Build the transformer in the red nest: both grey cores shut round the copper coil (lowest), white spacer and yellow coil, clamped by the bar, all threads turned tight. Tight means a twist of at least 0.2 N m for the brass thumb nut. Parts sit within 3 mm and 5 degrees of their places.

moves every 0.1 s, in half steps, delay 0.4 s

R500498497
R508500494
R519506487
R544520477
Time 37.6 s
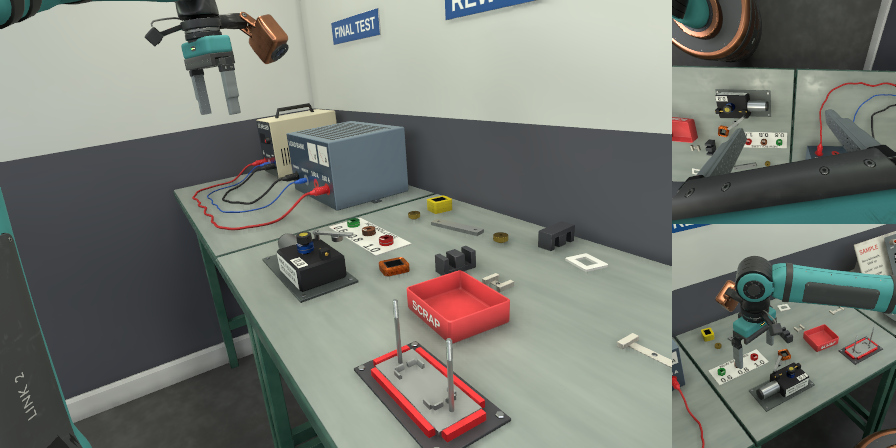C521 R441515462500600500434500575110

R573534465500502500500
R599548453500506500500
R618558446500510500500
R629564442501512498500
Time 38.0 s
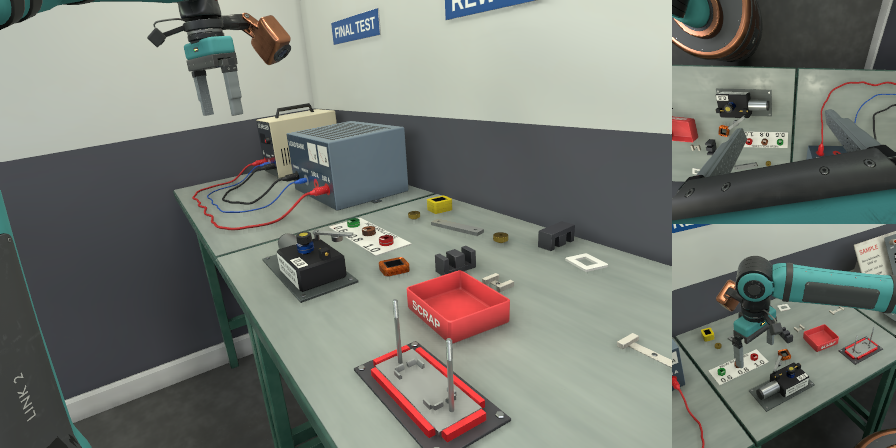C521 R443516461500600500434500575110

R632566441501514498500
R634566438501516498500
R633566438498516499500
R633566439500516497500
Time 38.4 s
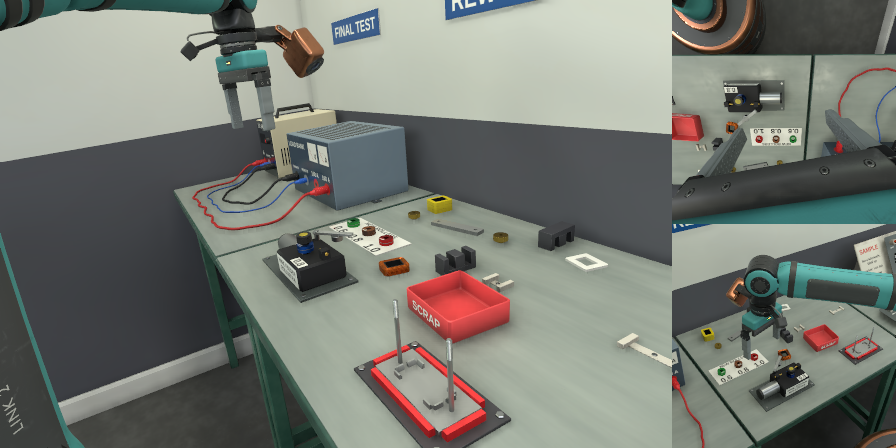C521 R459525454499600500437500578110

R634566439499516497500
R636566439501516498500
R635566438501518498500
R636566439499516497500
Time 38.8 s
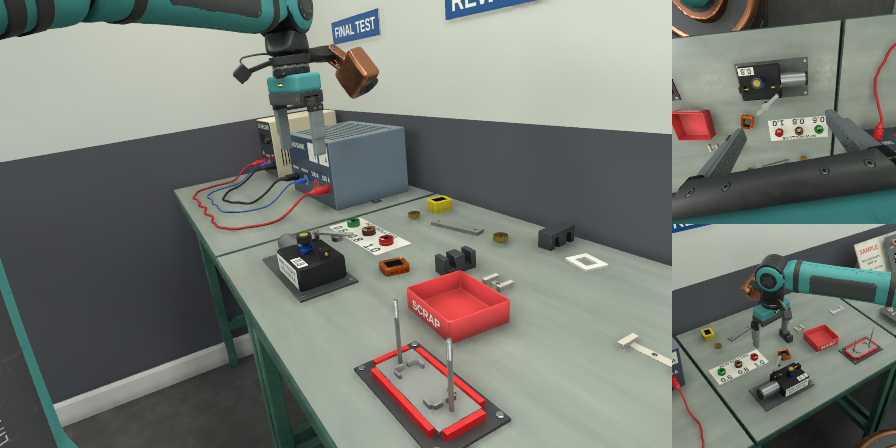C521 R482536444499600500444500583110

R634568440498516499500
R632570442498514499500
R629572443501514498460
R613570447501512498460
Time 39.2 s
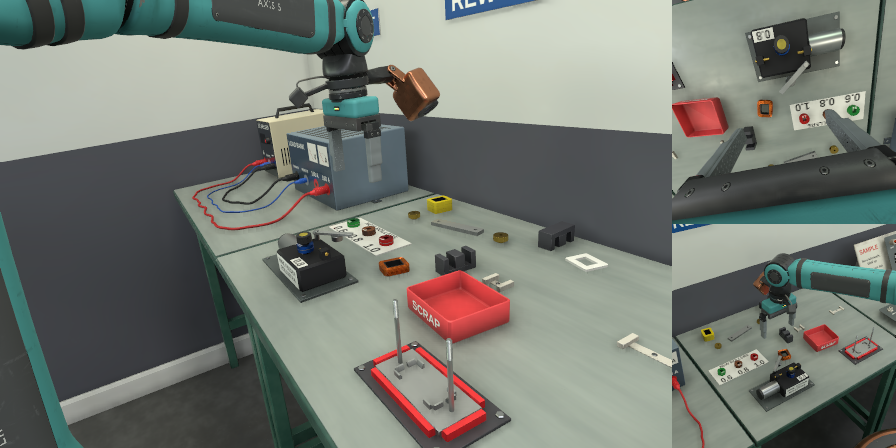C521 R505548434499600501453499588110

R597570456499508497460
R573566466499504497467
R553562476
R529550486
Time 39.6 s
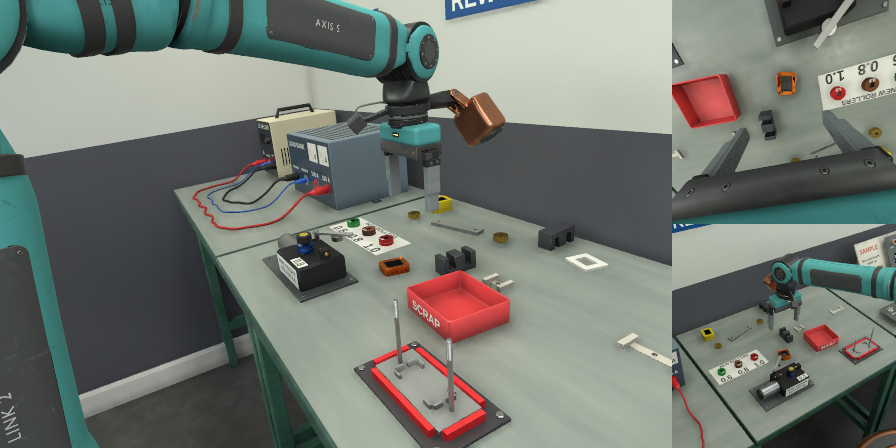C521 R527560425499600500460499592091

R514538493
R503522497
hold
hold
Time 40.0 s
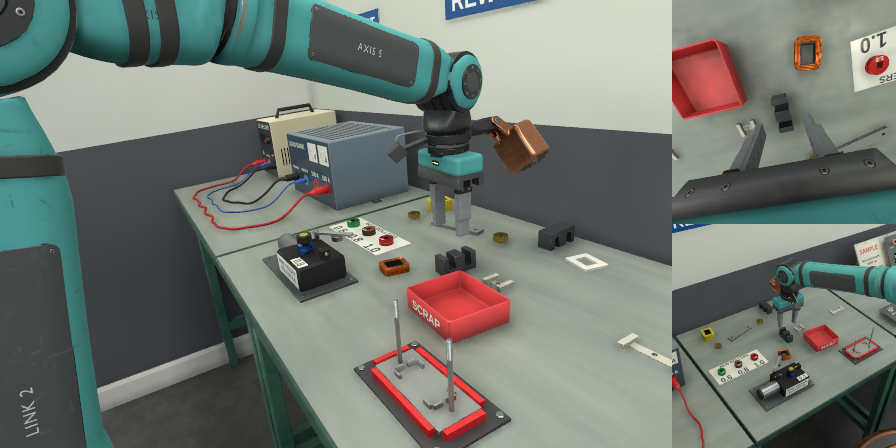C521 R539571419500600500463500593047

R500498500
hold
hold
R498498499
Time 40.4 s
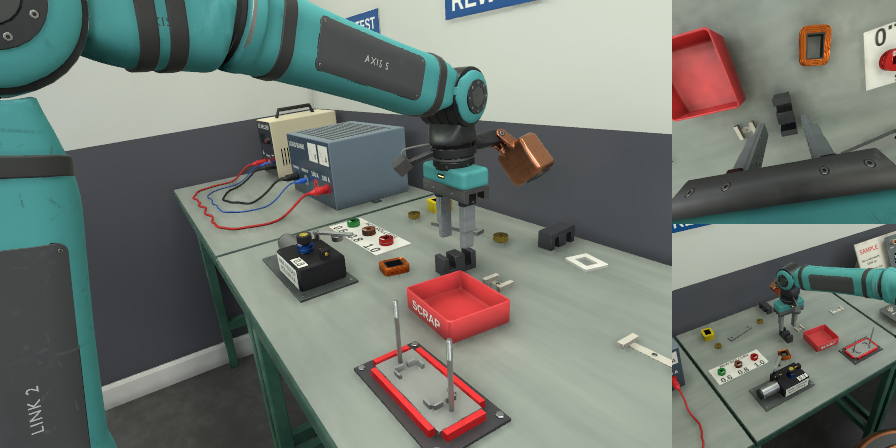C521 R540575419500600500463500593047

hold
R496496499
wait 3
R498500499
R498510499
R497522501500500500489
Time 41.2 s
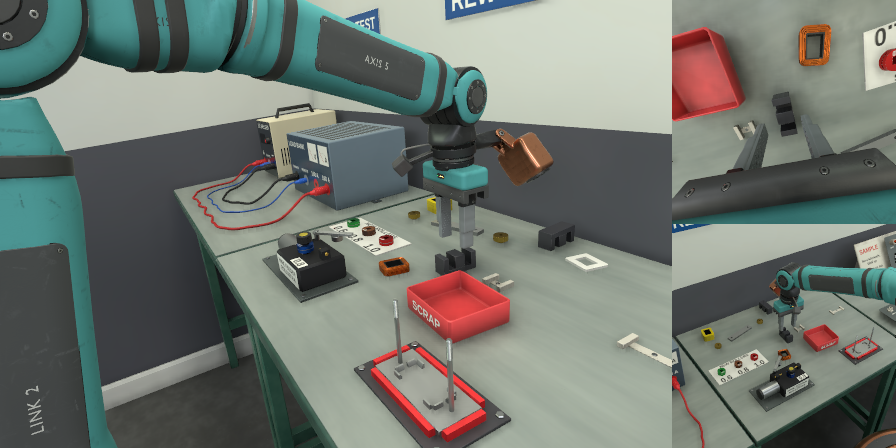C521 R540575419500600500463500593047

R497536501
R497544501
R497538501
R498528499
R498514499
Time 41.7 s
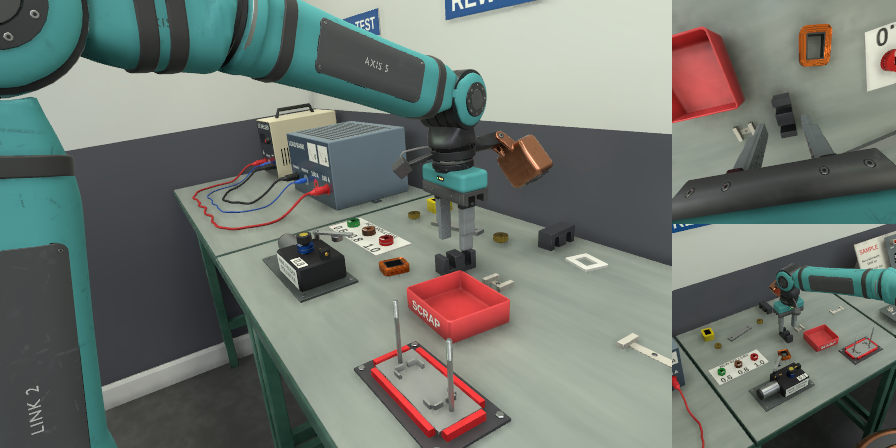C521 R540577419500600500463500593044

hold
hold
R498498499500500500464
hold
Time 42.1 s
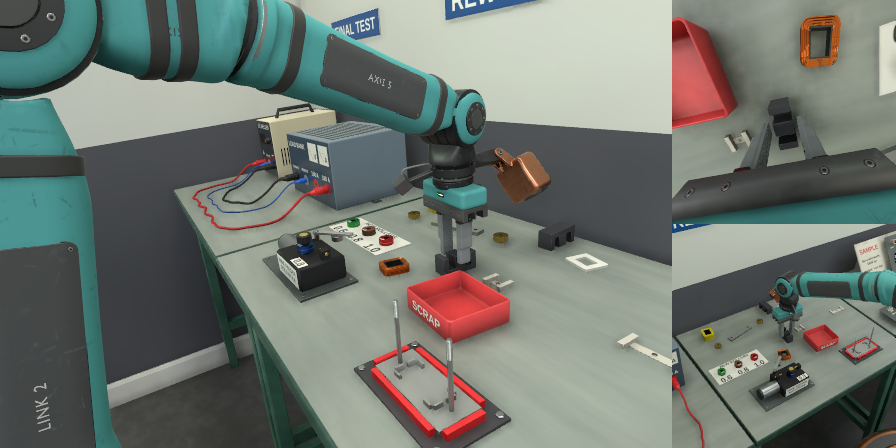C521 R540584419500600500463500593036

hold
hold
hold
hold
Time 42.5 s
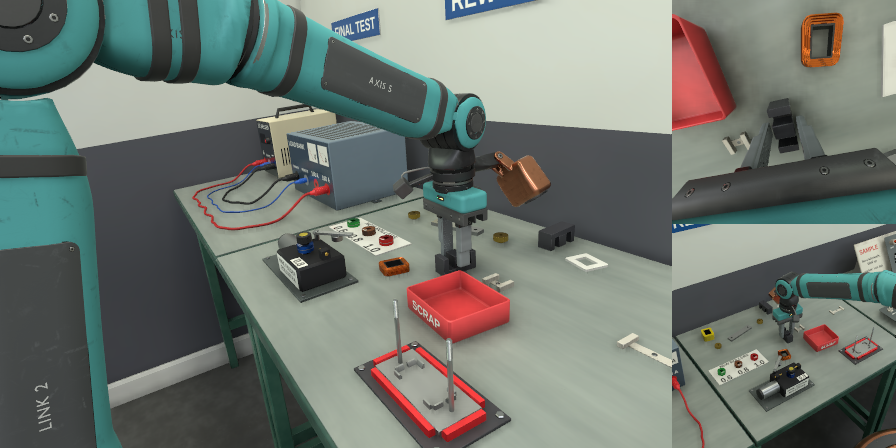C521 R540585419500600500463500593026

R498484499
R498466495
R492438477500496500500
R482420454500488500500
R468412418500462500500
R458418391500434500500
R451430373500410500500
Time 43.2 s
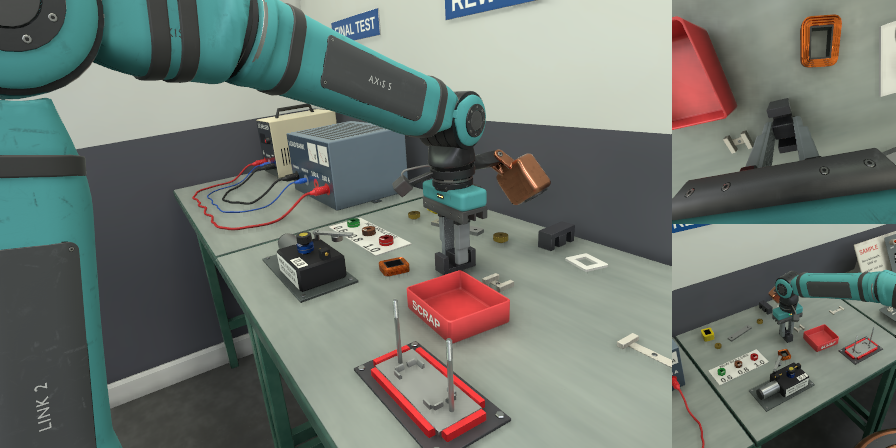C521 R540583419500600500463500593026

R448440365500396500500
R446448363500390500500
R446450361500388500500
R446452362499386498500
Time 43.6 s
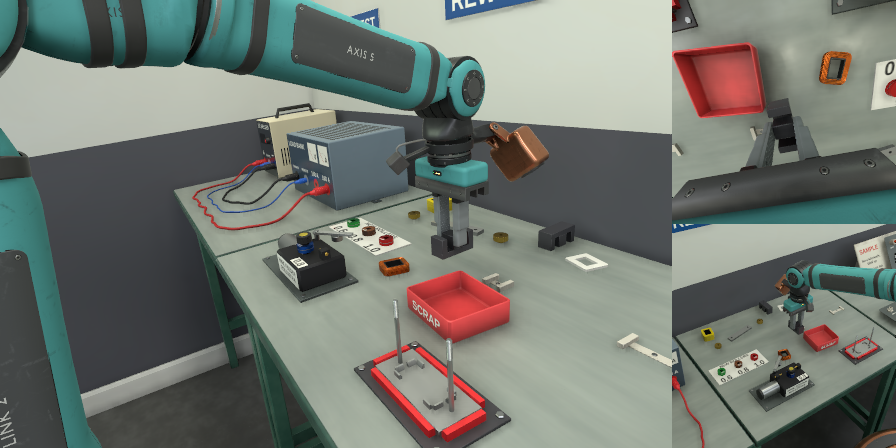C521 R535570408500600500446500584026

R446452362497388499500
R448454366498394500500
R450458370498406500500
R454472384498428502500
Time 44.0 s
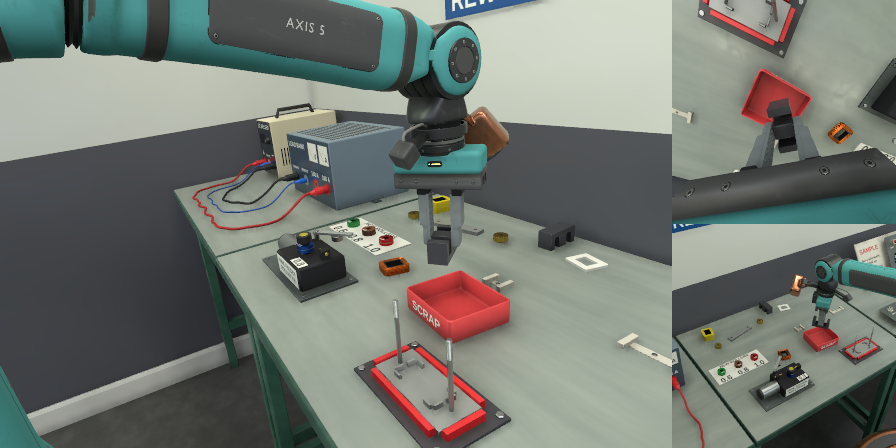C521 R527561385500600501407500537026

R461490400498452500500
R471522428497474501500
R483552455
R491580478
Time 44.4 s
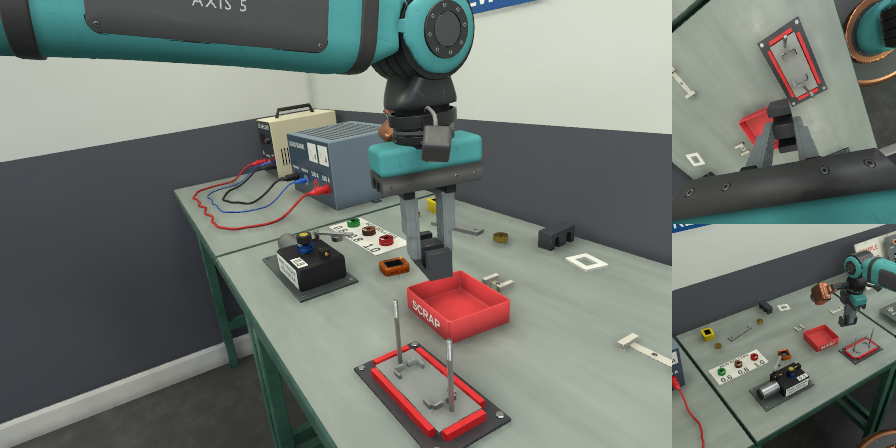C521 R518553363500600501403501475026

R496594491
R497588496
R499574497
R498552499
